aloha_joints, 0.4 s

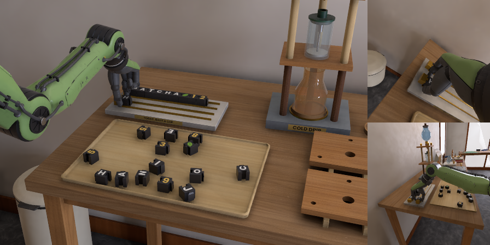R joints 34 -8 72 -69 -11, 660 -71 35, 0 0 -100, 97 22 0, 17, tips 15 24 124, 15 69 125, 6 43 72, -10 41 63. Torso joints 682. Base. Camera -245 -778 596, 76 44 -49, 50 -87 0
[0.587, -0.134, 1.257, -1.209, -0.189, 0.18, 0.015, 0.024, 0.124, 0.015, 0.069, 0.125, 0.006, 0.043, 0.072, -0.010, 0.041, 0.063, 0.682, 0.000, 0.000, 0.000]

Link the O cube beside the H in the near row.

[0.593, -0.136, 1.298, -1.254, -0.188, 0.18, 0.015, 0.023, 0.124, 0.015, 0.071, 0.125, 0.006, 0.043, 0.074, -0.010, 0.040, 0.066, 0.682, 0.000, 0.000, 0.000]
